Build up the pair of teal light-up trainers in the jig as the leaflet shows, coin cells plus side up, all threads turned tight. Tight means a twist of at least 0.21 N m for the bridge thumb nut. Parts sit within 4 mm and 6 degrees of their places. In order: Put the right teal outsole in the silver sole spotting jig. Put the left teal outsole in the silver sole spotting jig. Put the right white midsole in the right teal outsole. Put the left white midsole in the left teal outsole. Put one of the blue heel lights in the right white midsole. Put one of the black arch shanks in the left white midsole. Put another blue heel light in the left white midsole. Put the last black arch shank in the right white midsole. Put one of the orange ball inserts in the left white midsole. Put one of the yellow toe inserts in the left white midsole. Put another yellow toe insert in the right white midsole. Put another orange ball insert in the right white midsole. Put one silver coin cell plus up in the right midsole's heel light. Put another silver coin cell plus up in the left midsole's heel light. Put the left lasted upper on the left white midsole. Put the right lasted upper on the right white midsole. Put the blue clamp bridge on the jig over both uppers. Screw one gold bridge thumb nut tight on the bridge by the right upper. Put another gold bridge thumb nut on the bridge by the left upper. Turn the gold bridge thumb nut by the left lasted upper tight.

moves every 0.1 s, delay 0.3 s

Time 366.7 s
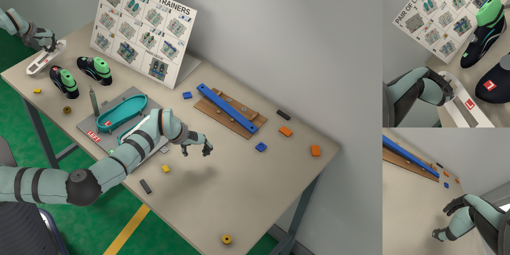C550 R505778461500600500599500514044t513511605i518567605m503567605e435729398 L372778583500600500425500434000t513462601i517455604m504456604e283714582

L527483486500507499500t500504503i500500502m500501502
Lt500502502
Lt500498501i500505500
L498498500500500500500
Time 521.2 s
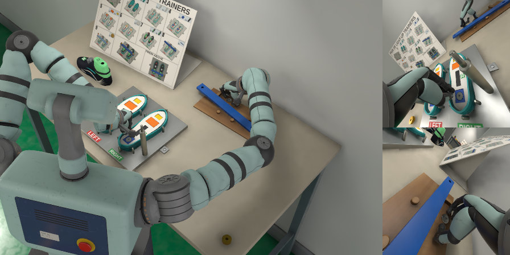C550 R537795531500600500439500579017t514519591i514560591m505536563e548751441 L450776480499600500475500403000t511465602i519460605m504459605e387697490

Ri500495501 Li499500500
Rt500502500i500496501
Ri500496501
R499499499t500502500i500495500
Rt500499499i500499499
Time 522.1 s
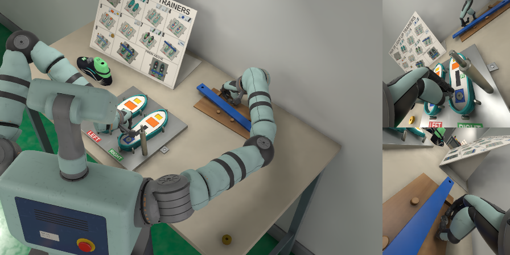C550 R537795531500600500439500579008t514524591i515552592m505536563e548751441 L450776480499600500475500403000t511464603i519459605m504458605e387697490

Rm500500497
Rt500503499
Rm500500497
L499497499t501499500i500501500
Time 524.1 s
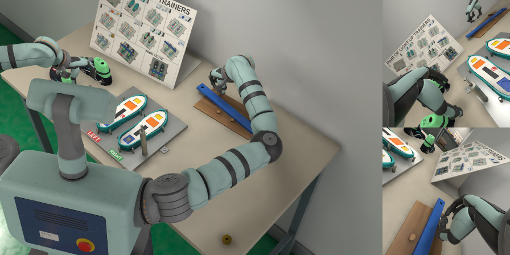C550 R522776527501600499453501588008t515524591i515552592m505537554e552741437 L409761527506600494434499425063t512499604i518423605m503423606e325716478

R475496492499508500500 L467506536500510499500
R475496492499508500500 L473512529500509499500
R475495492499507500500 L484515517
R475496491499507500500 L494515506501502500500
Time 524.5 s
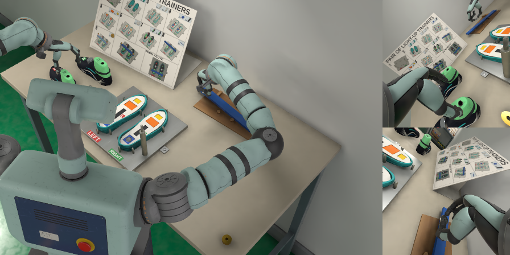C550 R511775524501600497464503593008t515524591i515552592m505537554e552737438 L393762546507599490422500438063t512499604i518423605m503423606e324721480

R475496491499508500500 L499508500
R475496492499508500500
R475496492499508500500
R475496492499508500500
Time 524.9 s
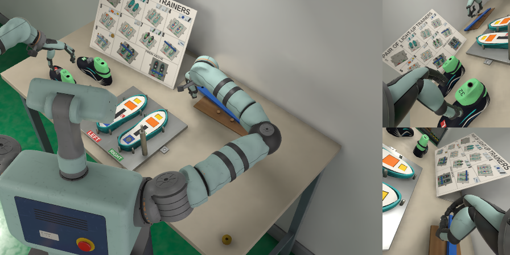C550 R499774521501600496475504597008t515524591i515552592m505537554e550734441 L388768551507599490418500442063t512499604i518423605m503423606e325725482

R475496492499507500500
R475496492499507500500
R475496491499508500500 L501498498
R476496491499508500500
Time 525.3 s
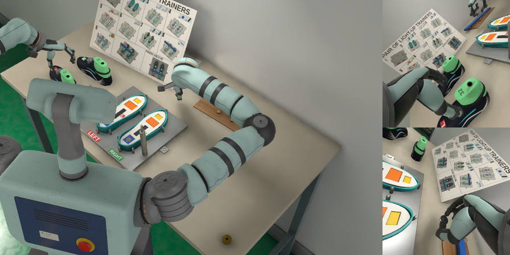C550 R488773518501600494487506599008t515524591i515552592m505537554e546731446 L388768551507599490418500442063t512499604i518423605m503423606e325725482

R475496492499508500500
R475495492499508500500
R476496492499508500500
R476496492499508501500
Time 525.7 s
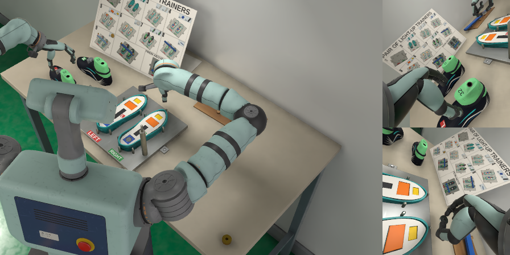C550 R477772514500600493500507600008t515524591i515552592m505537554e539727452 L389768551507599490418500442063t512499604i518423605m503423606e325725482

R475496492499507501500
R475496491499507500500
R476496491499508500500
R476496492499508500500
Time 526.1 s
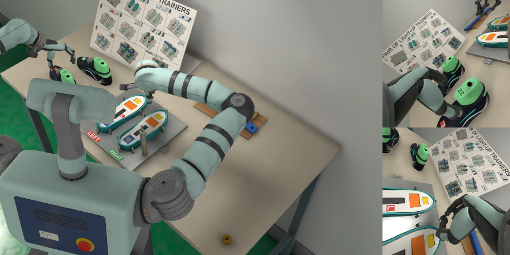C550 R465771511499600491512509599008t515524591i515552592m505537554e531723458 L389768551507599490418500442063t512499604i518423605m503423606e325725482

R476495492500508500500
R476495492500508500500
R476496491499508501500
R476496491499508501500
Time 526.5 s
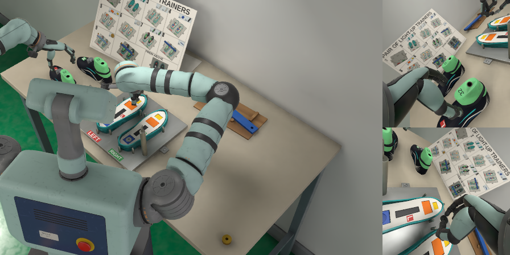C550 R454770508498600490524510597008t515524591i515552592m505537554e520717463 L388768551507599490418500442063t512499604i518423605m503423606e325725482

R476497492499507500500
R475499492499507501500
R476503492500507501500
R479507492500507500500
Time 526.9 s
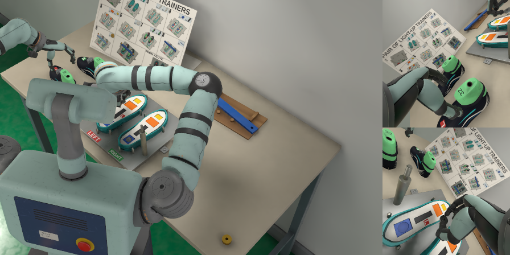C550 R443769505496599489535512593008t515524591i515552592m505537554e508711466 L389768551507599490418500442063t512499604i518423605m503423606e325725482

R483512493500506500500
R487515495500504501500
R492515497500503501500
R496514497
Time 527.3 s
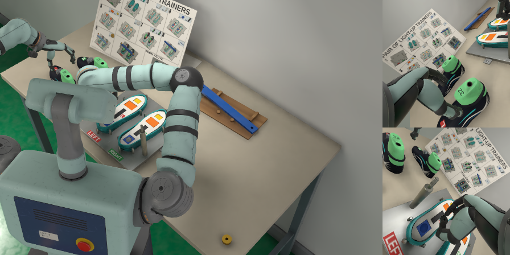C550 R433773502495599489545512588008t515524591i515552592m505537554e496710468 L388768551507599490418500442063t512499604i518423605m503423606e325725482

R498513497
R500510498
R500506498
R500504499500501500500
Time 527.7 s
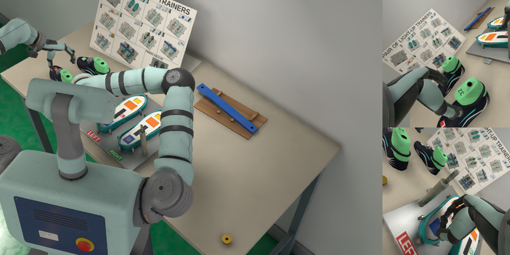C550 R430780502494599489547513587008t515524591i515552592m505537554e492713469 L389768551507599490418500442063t512499604i518423605m503423606e326725482

hold
R501499499
hold
hold
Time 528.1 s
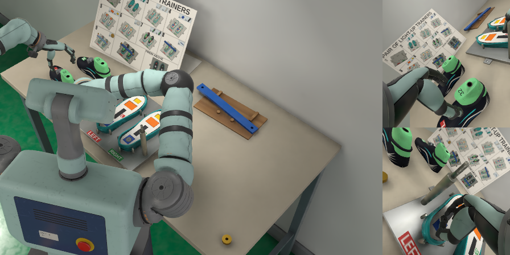C550 R430782502494599489548513587008t515524591i515552592m505537554e492715470 L388768551507599490418500442063t512499604i518423605m503423606e325725482

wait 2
R502498498 L502498498
hold
R501499499
hold
Rt501503499i500496498
hold
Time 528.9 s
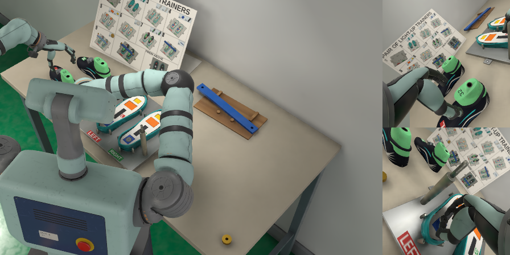C550 R430782502494599489548513587008t515524591i515552592m505537554e492715470 L389768551507599490418500442063t512499604i518423605m503423606e326725482

R504500498e505505501 L501498498
R507501497e508506501
R507504498e505509502
R504507499e502509502
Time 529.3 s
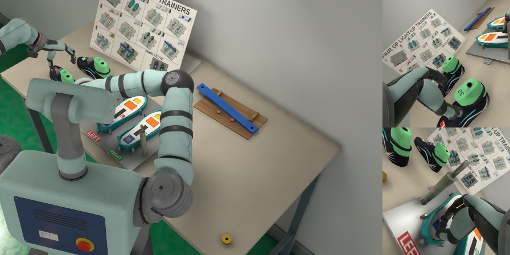C550 R431783502494599489548513587008t515524591i515552592m505537554e493715470 L389768551507599490418500442063t512499604i518423605m503423606e325725482

R502507499
R501505499
R501502499
R501500500
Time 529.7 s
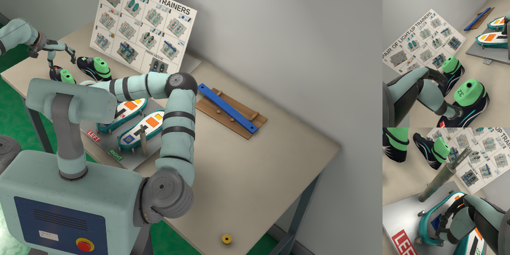C550 R433786501494599489548513587008t515524591i515552592m505537554e495718470 L389768551507599490418500442063t512499604i518423605m503423606e325725482

R502499500
hold
hold
hold
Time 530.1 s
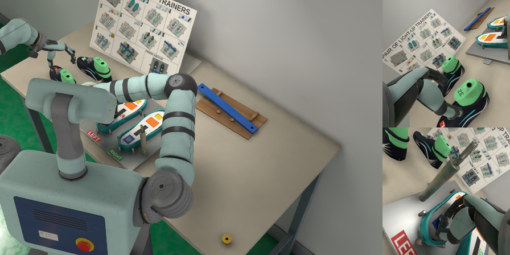C550 R433787502494599489548513587008t515524591i515552591m505537554e495719470 L389768551507599490418500442063t512499604i518423605m503423606e326725482

R500499499500499500500t500503499i500497499
Rt500501500i500499500
Rt500499500i500501500
hold
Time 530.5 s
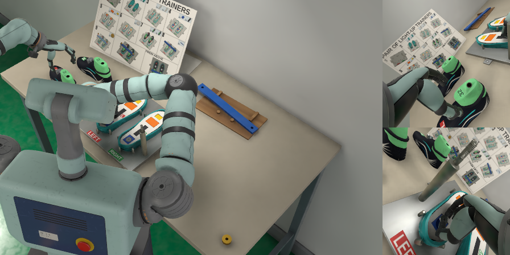C550 R433787502494599489548513587008t515524591i515551591m505537554e495719470 L389768551507599490418500442063t512499604i518423605m503423606e326725482

R501497499t500498500i500503500
R501496499i499504500m500499503
R501495498t499499500m500499504
R501494498m500500505
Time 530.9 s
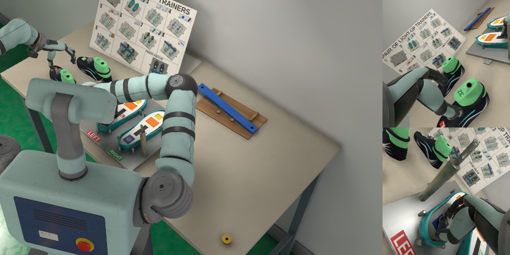C550 R433787502494599488547513587010t515523591i515553591m505537554e495719470 L389768551507599490418500442063t512499604i518423605m503423606e326725482

Ri500501500m500500505
Rt500501499m500500504
hold
R500498499
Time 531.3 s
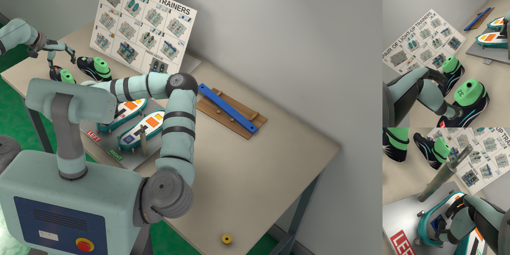C550 R433785502494599489547513587012t515522591i514556591m505537559e495718470 L389768551507599490418500442063t512499604i518423605m503423606e325725482

Rm500500501
hold
R501499498t500505500i500495500
R502499496500501500500
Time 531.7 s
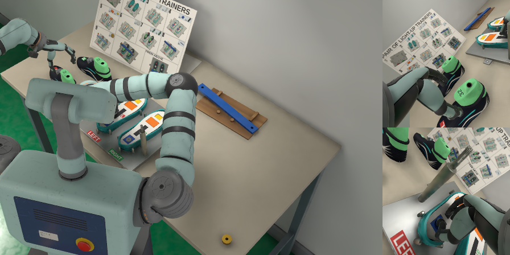C550 R433785502494599488547513587011t515523590i514556591m505536562e495718470 L389768551507599490418500442063t512499604i518423605m503423606e325725482

hold
Ri501495500
R501499498i501495500
R501500498t500501500
